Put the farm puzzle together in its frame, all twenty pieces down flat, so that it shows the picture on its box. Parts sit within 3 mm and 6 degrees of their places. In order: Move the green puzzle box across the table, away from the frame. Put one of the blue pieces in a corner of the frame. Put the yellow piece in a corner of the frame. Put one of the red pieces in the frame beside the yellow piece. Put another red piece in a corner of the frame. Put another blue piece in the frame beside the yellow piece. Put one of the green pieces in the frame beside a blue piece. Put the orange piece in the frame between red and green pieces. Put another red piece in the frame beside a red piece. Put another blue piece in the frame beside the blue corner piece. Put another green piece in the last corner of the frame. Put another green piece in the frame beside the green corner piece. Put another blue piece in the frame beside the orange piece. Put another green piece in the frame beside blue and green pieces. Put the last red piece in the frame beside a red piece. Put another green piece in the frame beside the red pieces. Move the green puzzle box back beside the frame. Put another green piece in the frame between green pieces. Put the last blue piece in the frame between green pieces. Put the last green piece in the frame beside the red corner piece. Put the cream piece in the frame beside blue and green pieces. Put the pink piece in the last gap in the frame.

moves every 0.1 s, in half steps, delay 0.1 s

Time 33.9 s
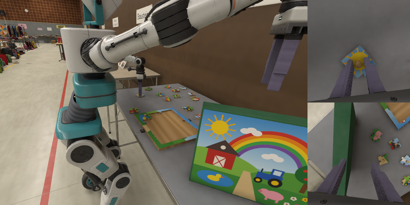C523 R578529350501600500539500592058e509494344 L474612544500600500492500600025e406534573

hold
hold
hold
L500482500
L501460499500502500500
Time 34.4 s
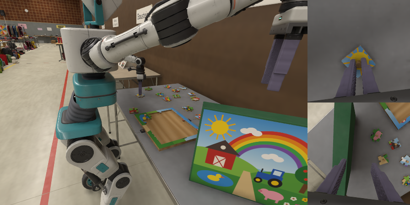C523 R578529350501600500539500592058e509494344 L474611544500600500492500600012e406533573

L509444489500508500500
L519440474500516500500
L532456455500528500500
L544474439500540500500
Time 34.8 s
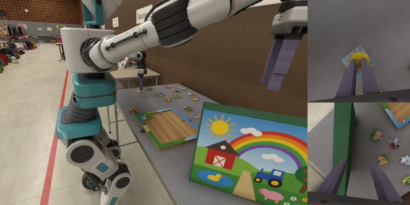C523 R578529350501600500539500592058e509494344 L479599538500600500505500600012e412531573

L554488423501550501500
L561496414500556500500e598504467
L566500410499560499500
L567500408499560499500
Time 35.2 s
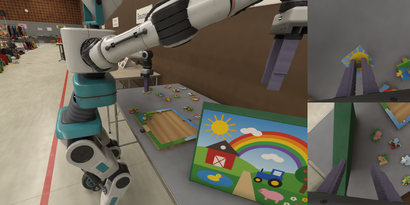C523 R578529350501600500539500592058e509494344 L492598520500600500546500589012e433532566

L566500410500560500500
L566500410500560497500
L566500410500558497500
L566500410499558499500
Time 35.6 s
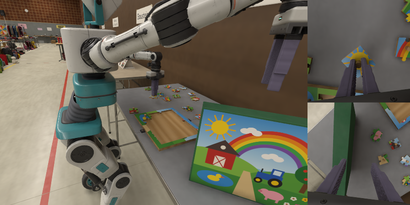C523 R578529350501600500539500592058e509494344 L507598500499600501581500558012e453533551

L567502408499560499500e568488421
L566504410500558497500
L560506418500554497500
L553510428499548499500
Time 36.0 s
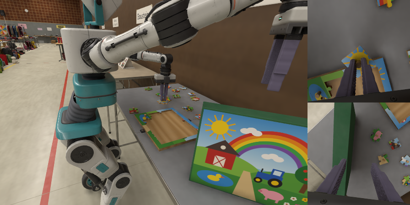C523 R578529350501600500539500592058e509494344 L521599480499600501598501517012e468531532

L542516443497538497500
L532520458499528496500
L523520472500518497500
L515518483500512500500
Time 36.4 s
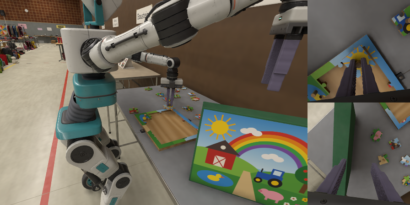C523 R578529350501600500539500592058e509494344 L528602469500600500600500494012e472532519

L507520493
L501522499
L500518500
L500512500
